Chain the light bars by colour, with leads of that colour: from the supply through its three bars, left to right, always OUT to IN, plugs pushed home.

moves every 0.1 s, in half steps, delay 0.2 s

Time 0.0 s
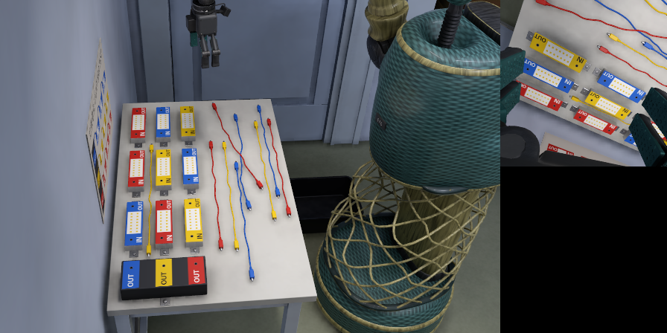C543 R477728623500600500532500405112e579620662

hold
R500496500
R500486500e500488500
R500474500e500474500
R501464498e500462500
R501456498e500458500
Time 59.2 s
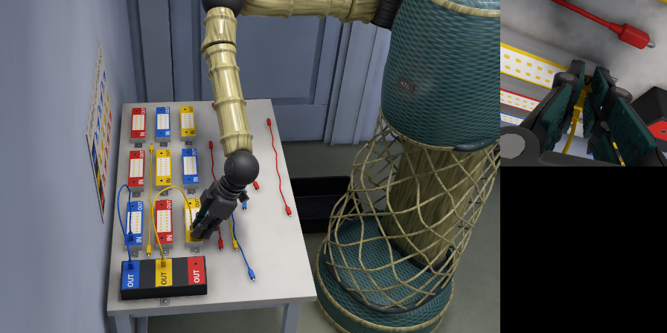C543 R481791510457590490522500403014e490682620

hold
R502498501
R510484501
R518468500500502497500
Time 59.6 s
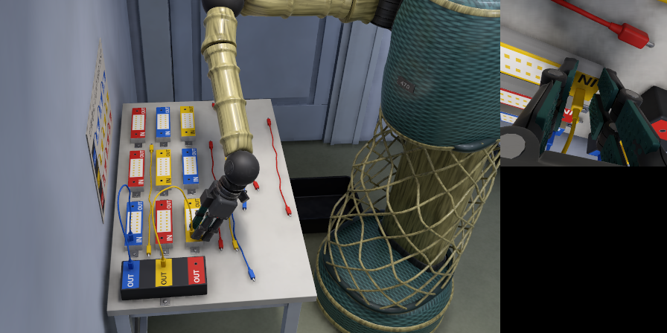C543 R481791511457590491522500403026e490681620

R525460498502518483500
R530462497504532469500
R524470491502540459500
R516480490500544455500
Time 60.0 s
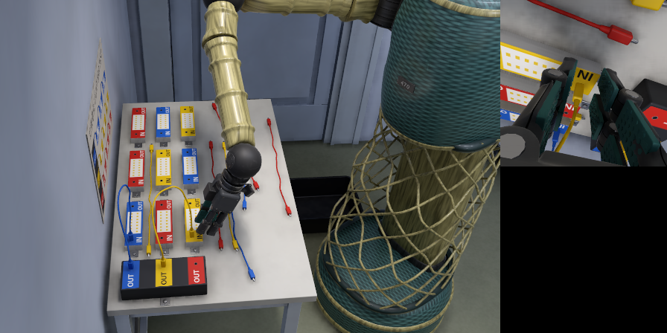C543 R486783510467594496510500401026e490678621

R514484493497544455500
R514486493493544457500
R512490495489544458500
R511492496484544457500
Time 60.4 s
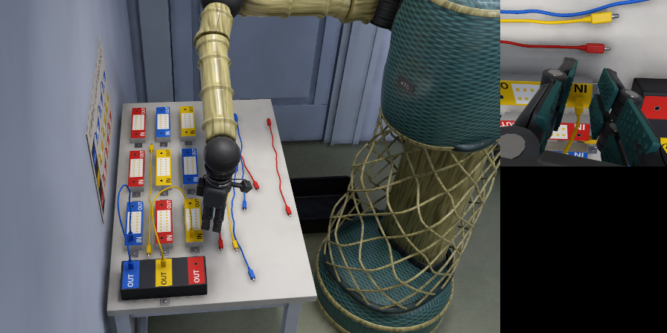C543 R489779509499600500477500403026e489684623

R510494498480544459500
R510496501478546462500
R510498501475546462500
R510500501472544465500
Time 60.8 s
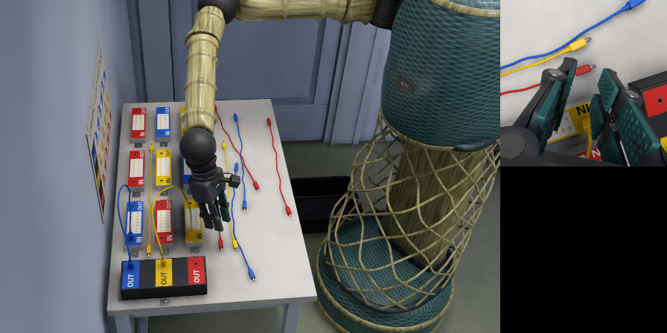C543 R491778508526595483446499416026e485693635

R509504502470544468500
R509508502465544470500
R506512502463544473500
R503514503462544477500
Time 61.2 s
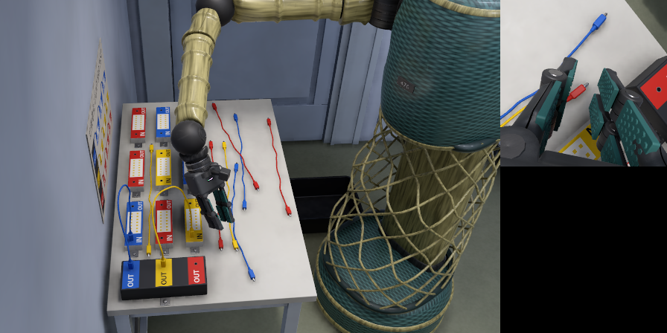C543 R493778508537580453422500438026e484705652

R502518504459544480500
R502520504459544483500
R503524505458544487500
R505526504463538491500
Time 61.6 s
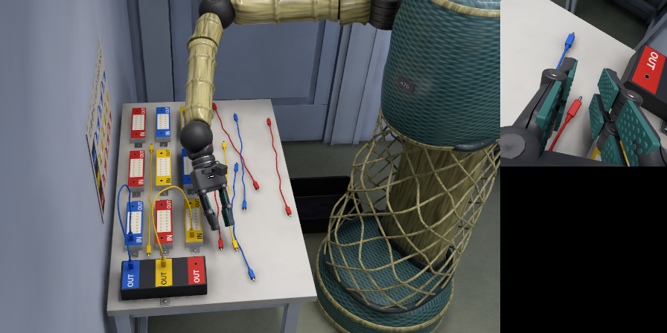C543 R494782509527557422406500467026e485717670

R506534505476524495500
R504534501489512498500
R503524500494504500500
hold
